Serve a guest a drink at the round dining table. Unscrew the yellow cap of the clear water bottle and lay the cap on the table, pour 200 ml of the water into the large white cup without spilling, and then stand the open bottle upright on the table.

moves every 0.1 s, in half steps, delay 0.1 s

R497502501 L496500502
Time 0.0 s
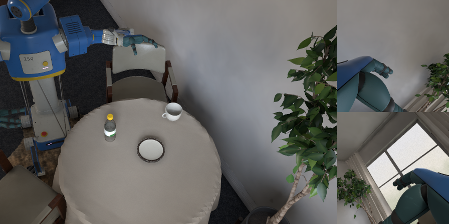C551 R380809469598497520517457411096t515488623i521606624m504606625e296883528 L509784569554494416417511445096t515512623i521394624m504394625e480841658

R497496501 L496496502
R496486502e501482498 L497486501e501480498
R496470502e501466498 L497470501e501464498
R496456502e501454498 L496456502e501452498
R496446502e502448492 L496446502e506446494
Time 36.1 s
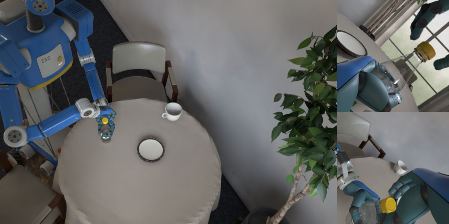C551 R464868517503600505582495556046t515517625i521577626m504577625e372838462 L460894510465500406407493535006t515465620i520440621m505448615e422872635

Rt500502500i500499500
Rt500501500m500499500
hold
hold
Rt500505500i500494500m500495500
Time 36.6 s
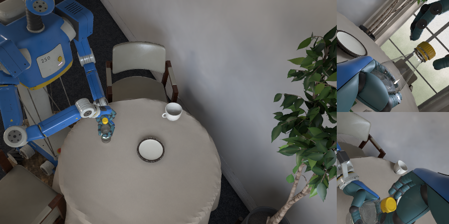C551 R464868517503600505582495556044t515517625i521577626m504577625e372838462 L460894510465500406407493535006t515465620i520440621m505448615e422872635

hold
Rt500505500i500494500m500495500
Rt500505500i500494500m500495500
Rt500505500i500494500m500495500
Rt500505500i500494500m500495500
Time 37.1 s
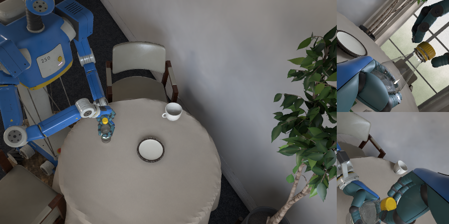C551 R464868517503600505582495556031t516524625i521568626m504570625e372838462 L460894510465500406407493535006t515465620i520440621m505448615e422872635

Rt500502500i500494500m500495500
Rt500500499i500499499m500495500
Rt500506499i499496499m500499500
Rt501515497i499492498m500499499
R497502501t501522494i499488496m500497498
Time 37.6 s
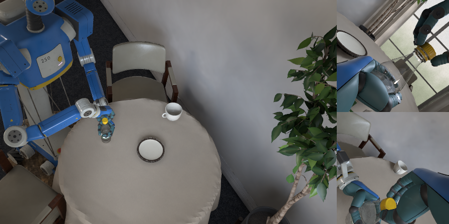C551 R464868517503600505582495556026t516525625i521565626m504566626e372838462 L460894510465500406407493535006t515465620i520440621m505448615e422872635

Rt501522494i500486496m500494498
Ri499485495m500493497
hold
Rt502518495i499488497m501494498
Rt501515496i500490497m501495499
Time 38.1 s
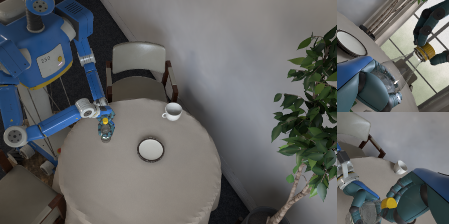C551 R464868517503600505582495556023t515527625i521564625m504566625e372838462 L460894510465500406407493535006t515465620i520440621m505448615e422872635

hold
Ri499490497
hold
hold
L496500500501512498500
